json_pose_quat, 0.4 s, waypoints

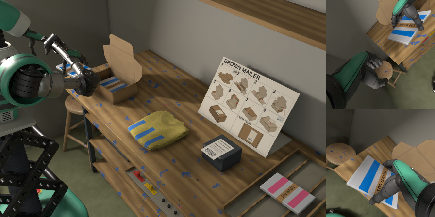R 440 158 124, 0 1 -100, 100 10 0, 96, tips 15 -16 121, 21 110 122, 4 109 124, -13 108 121, -28 103 103. L 372 372 158, -1 -2 -100, -94 35 1, 45, tips 15 -17 125, 21 -77 125, 4 -77 125, -13 -78 122, -27 -80 109. Base. Camera -389 -1398 1060, 56 59 -58, 72 -69 0
{"right": {"position": [0.440, 0.158, 0.124], "rotation": [0.002, -0.672, -0.740, -0.002], "gripper": 0.096, "thumb": [0.015, -0.016, 0.121], "index": [0.021, 0.110, 0.122], "middle": [0.004, 0.109, 0.124], "ring": [-0.013, 0.108, 0.121], "little": [-0.028, 0.103, 0.103]}, "left": {"position": [0.372, 0.372, 0.158], "rotation": [0.011, 0.569, -0.822, 0.004], "gripper": 0.045, "thumb": [0.015, -0.017, 0.125], "index": [0.021, -0.077, 0.125], "middle": [0.004, -0.077, 0.125], "ring": [-0.013, -0.078, 0.122], "little": [-0.027, -0.080, 0.109]}, "base": [0.000, 0.000, 0.000]}

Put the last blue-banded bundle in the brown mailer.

{"right": {"position": [0.439, 0.157, 0.125], "rotation": [0.003, -0.672, -0.740, -0.003], "gripper": 0.095, "thumb": [0.013, 0.020, 0.127], "index": [0.021, 0.088, 0.127], "middle": [0.004, 0.098, 0.125], "ring": [-0.013, 0.102, 0.122]}, "left": {"position": [0.372, 0.371, 0.158], "rotation": [0.010, 0.569, -0.822, 0.003], "ring": [-0.012, -0.078, 0.122], "little": [-0.028, -0.079, 0.109]}}
